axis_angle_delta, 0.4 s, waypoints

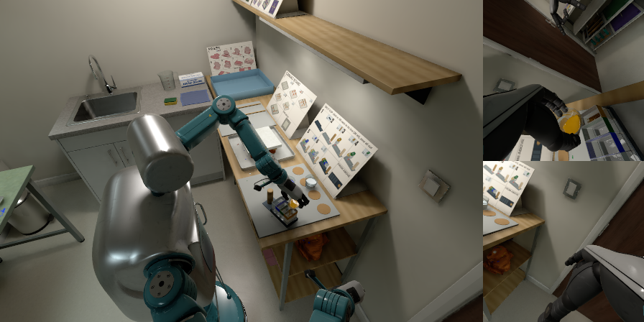R 495 -293 1027, 0 28 -96, 100 2 0, 71, tips 15 -12 123, 16 105 124, 6 43 74. L 514 74 1025, 23 18 -96, -61 79 0, 47, tips 16 -14 124, 21 -77 126, 4 -77 125. Base. Camera 183 -503 1832, 16 73 -66, 96 -26 -6

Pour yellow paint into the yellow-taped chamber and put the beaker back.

right position: 0.0 0.0 0.0; gripper: 7.1; thumb: 0.0 0.0 0.0; index: 0.0 -0.1 0.0; middle: 0.0 0.0 0.0
left position: 0.1 0.1 0.2; rotation: -0.64 0.77 0.00 3.5; gripper: 3.3; thumb: 0.0 -1.8 -0.3; index: 0.0 1.1 -0.2; middle: 0.0 0.6 -0.1
base: 0.0 0.0 0.0
